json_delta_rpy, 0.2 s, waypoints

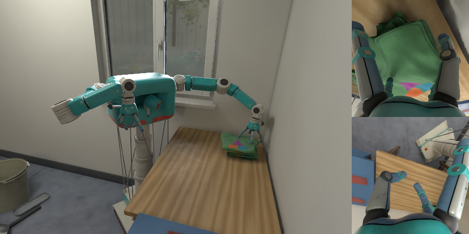R 350 -229 1119, 0 0 -100, -23 97 0, 26, tips 0 -20 123, 96 0 108, 0 20 123, -96 0 108. L 488 585 888, -1 -13 -99, 76 64 -9, 126, tips 0 73 123, 96 0 109, 0 -73 123, -91 0 113. Base. Camera 1249 -574 1560, -76 53 -38, 56 83 3

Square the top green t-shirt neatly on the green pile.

{"right": {"position": {"x": 0.3, "y": -0.2, "z": 0.0}, "grip": 0.21, "thumb": {"thumb_x": 0.0, "thumb_y": -0.6, "thumb_z": 0.2}, "index": {"index_x": 0.5, "index_y": 0.0, "index_z": 0.4}, "middle": {"middle_x": 0.0, "middle_y": -0.2, "middle_z": 0.0}, "ring": {"ring_x": 0.3, "ring_y": 0.0, "ring_z": 0.2}}, "left": {"position": {"x": -0.2, "y": 0.0, "z": -9.9}, "rotation": {"roll": -0.7, "pitch": -0.5, "yaw": 0.1}, "thumb": {"thumb_x": 0.0, "thumb_y": 0.5, "thumb_z": -0.2}, "index": {"index_x": -0.9, "index_y": 0.0, "index_z": 0.6}, "middle": {"middle_x": 0.0, "middle_y": -0.1, "middle_z": -0.1}, "ring": {"ring_x": -3.6, "ring_y": 0.0, "ring_z": -3.5}}}
